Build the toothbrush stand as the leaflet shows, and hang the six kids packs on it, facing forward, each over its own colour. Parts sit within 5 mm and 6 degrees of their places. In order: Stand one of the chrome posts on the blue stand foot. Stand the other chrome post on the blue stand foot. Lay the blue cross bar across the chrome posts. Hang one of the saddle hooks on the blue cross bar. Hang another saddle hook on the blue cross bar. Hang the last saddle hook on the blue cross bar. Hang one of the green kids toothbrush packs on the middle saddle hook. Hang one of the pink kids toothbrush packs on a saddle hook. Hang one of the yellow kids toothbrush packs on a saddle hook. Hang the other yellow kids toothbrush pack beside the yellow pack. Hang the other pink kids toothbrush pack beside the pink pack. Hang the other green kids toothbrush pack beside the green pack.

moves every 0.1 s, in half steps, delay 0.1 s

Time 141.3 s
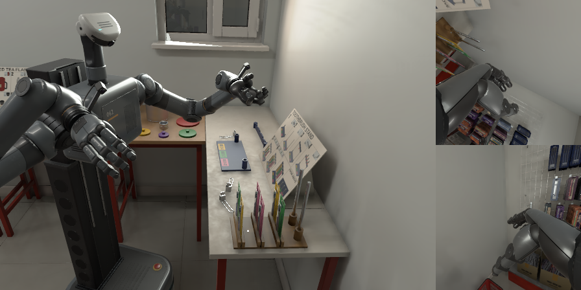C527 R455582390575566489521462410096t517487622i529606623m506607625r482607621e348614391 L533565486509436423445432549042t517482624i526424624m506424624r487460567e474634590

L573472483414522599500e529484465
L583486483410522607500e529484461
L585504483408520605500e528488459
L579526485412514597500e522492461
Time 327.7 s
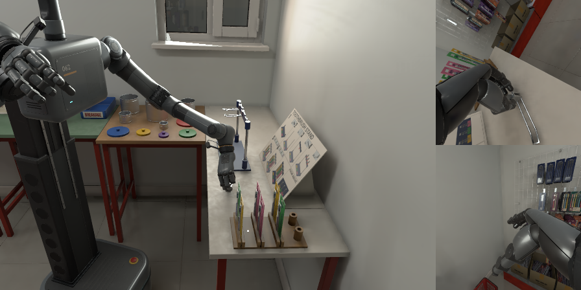C527 R422548399575566490521462410096t517487622i529606623m506607625r482607621e314580400 L517683509531595495519499598018t517470624i525437625m506436624r487460566e436614579

L500506500t500496500i500505500m500504500
Lt500496500i500505500m500504500
Lt500501500i500501500m500504500
Lm500505501
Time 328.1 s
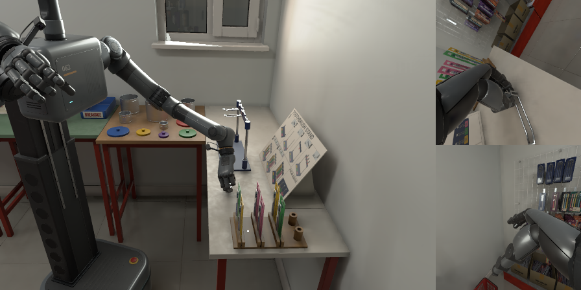C527 R422548399575566490521462410096t517487622i529606623m506607625r482607621e314580400 L517685508531595494519500598010t516468624i525441625m506441624r487460566e436615578

Lt502485495i499508497m500505497r500500499
L500496502t504471489i499514495m500509494r500500497
L500470502t503474490i499512495
L500438502500496500500t503473489i499515494m500510495r500500497
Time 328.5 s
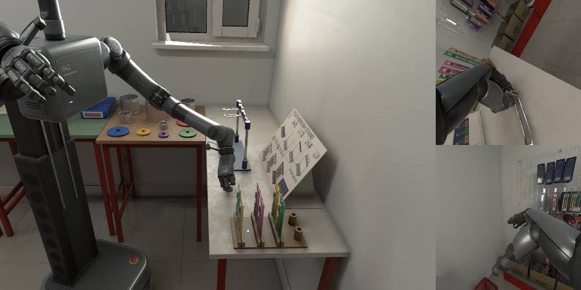C527 R422548399575566490521462410096t517487622i529606623m506607625r482607621e314580400 L517684509531595495519499598004t516463622i525441625m506445623r487460564e436615578

L500418512500484500500t505478490i498518492m500506497r500500497
L497408528500470500500t506476490i498520492m500507497r500500497
L494414548500452500500t506473488i498522491m500509496r500500497
L492424564502436500500t507469485i498524490m500511495r500500497
